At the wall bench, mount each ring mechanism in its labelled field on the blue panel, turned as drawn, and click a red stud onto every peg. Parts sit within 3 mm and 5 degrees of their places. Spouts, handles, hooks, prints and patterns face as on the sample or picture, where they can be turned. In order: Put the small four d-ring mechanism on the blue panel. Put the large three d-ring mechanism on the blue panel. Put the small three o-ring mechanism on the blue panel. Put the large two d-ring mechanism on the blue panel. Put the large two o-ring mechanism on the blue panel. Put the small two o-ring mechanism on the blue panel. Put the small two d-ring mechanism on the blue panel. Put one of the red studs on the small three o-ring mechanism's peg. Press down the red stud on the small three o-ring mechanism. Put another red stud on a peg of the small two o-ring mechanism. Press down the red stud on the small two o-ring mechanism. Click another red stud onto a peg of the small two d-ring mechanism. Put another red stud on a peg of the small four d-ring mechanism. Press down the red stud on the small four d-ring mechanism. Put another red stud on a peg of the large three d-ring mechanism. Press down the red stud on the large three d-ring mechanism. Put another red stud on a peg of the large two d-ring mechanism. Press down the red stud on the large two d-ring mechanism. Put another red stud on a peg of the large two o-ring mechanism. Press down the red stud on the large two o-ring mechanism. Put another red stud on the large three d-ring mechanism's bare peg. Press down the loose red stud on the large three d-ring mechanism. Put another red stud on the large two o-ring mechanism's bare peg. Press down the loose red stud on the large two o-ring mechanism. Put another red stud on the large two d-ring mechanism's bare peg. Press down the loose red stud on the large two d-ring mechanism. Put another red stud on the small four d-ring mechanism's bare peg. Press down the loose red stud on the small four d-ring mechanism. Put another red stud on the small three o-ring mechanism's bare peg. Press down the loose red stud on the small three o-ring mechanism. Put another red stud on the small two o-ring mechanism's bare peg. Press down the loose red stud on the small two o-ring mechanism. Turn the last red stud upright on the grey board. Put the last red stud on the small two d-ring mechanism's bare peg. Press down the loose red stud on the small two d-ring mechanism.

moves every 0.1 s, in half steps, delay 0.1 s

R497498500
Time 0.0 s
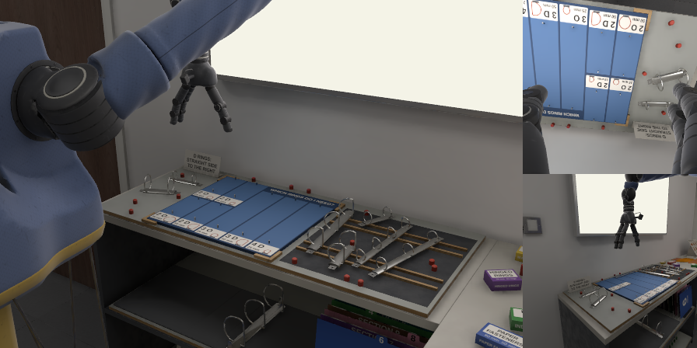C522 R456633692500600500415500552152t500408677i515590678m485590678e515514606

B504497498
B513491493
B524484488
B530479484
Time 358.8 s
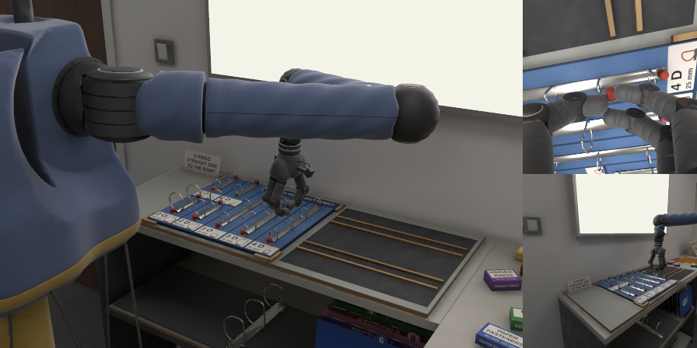C522 R514685649495600505429500430000t500487659i515514662m485503657e569588549

R440480590502440501500
R440480590500440500500t500509496i500486493m500499500e467378627
R441482589501442498500e455346629
R437476601501434498500e444374640
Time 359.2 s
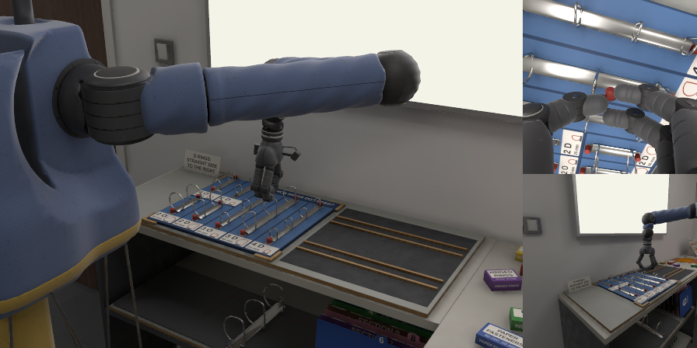C522 R502682667493600502462499408000t500487660i515514662m485503657e565576575

R432474610501430498500e442432633
R438480599502438501500e446474608
R443490587502442501500e449488595
R444496586503442500500e443490596
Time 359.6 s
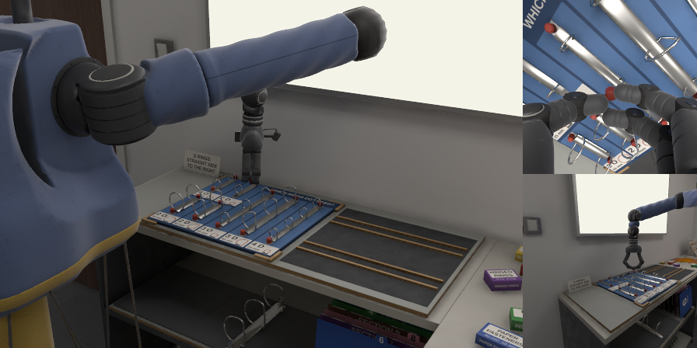C522 R489678690493600499511499401000t500487660i515514662m485502657e553557603

R447518578503444500500e443502590
R454542566503448500500
R469558542503454500500
R482562522503462500500
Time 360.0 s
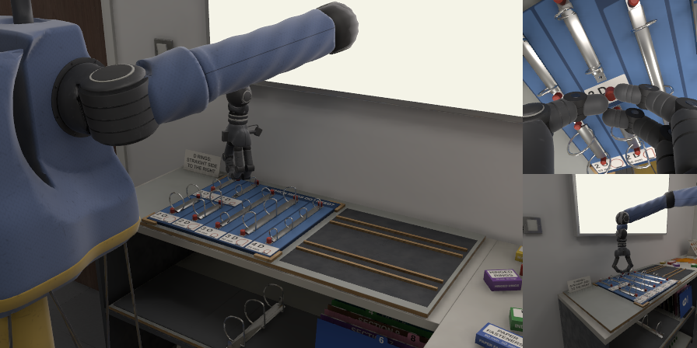C522 R478684706494600496550500414000t500487660i515514662m485502657e540557623

R494552508502476501500
R496534502
R497518497501500498500
hold
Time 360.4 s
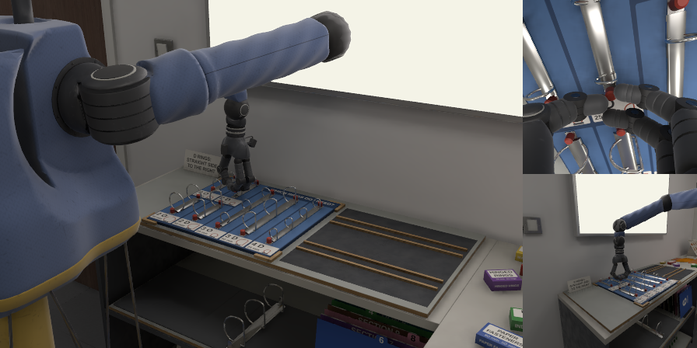C522 R477695708494600496563501422000t500487660i515514662m485502657e537563629

hold
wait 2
Ri500486492
R500496497
hold
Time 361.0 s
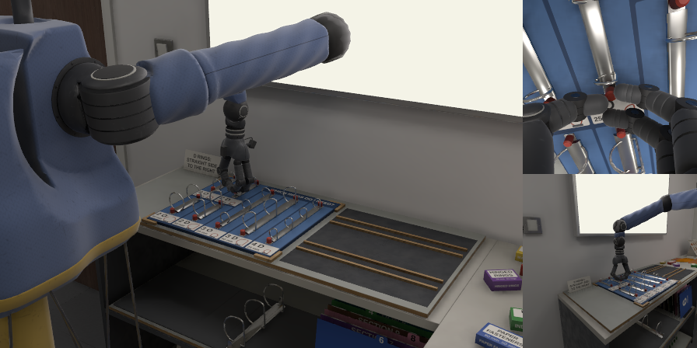C522 R477695708495600496562500422000t500487660i515514662m485502657e537563629

R498498499
hold
hold
hold
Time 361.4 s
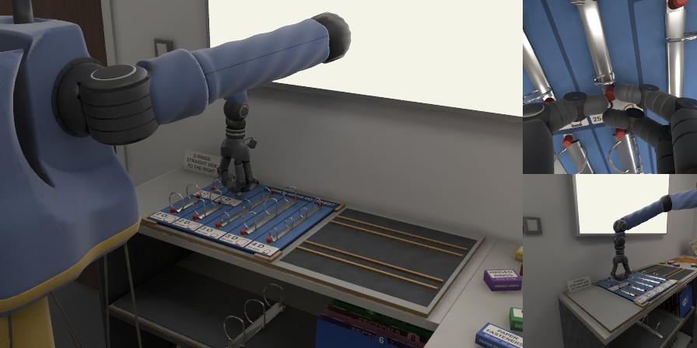C522 R477695707495600496562500422000t500487660i515514662m485502657e537563629

R496498499
R493500499
R493502499
hold
R498502499
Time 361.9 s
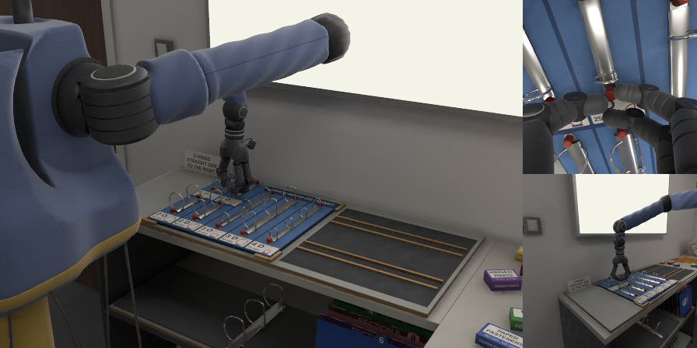C522 R476696707495600496562500422000t500487660i515514662m485502657e537564629

R498504499
R497506500
R497508500
R497508500
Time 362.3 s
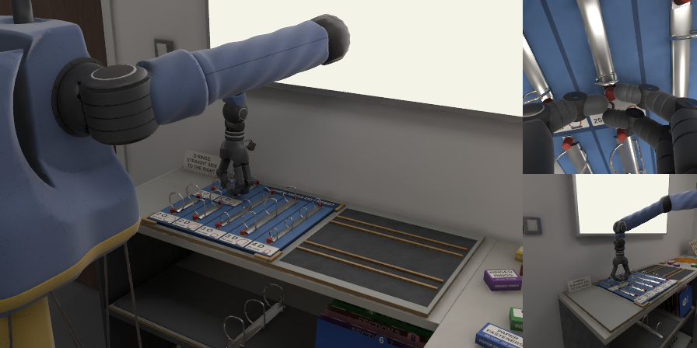C522 R476697707495600496562500422000t500487660i515514662m485502657e537565630

hold
R498500499
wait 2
R497498500500502500500t500505497i500492495
R497496500t500501500i500499500
